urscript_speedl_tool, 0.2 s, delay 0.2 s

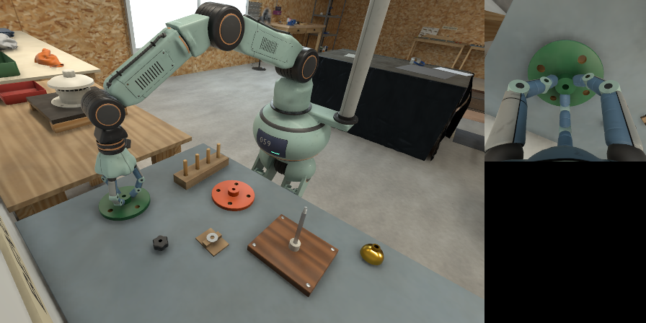R -286 481 523, 0 100 0, 90 0 -43, 26, tips 0 -22 145, 19 11 145, -17 10 145. Base. Camera 1312, 5 55 84, 100 -9 0

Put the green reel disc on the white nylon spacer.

speedl(in_tool([0.004, 0.007, -0.097, 0.00, 0.00, 0.02]), a=5)
rq_move(235)
set_thumb([0.000, -0.029, 0.019])
set_index([0.037, 0.021, 0.032])
set_middle([-0.035, 0.021, 0.032])
set_base([0.000, 0.000, 0.00])
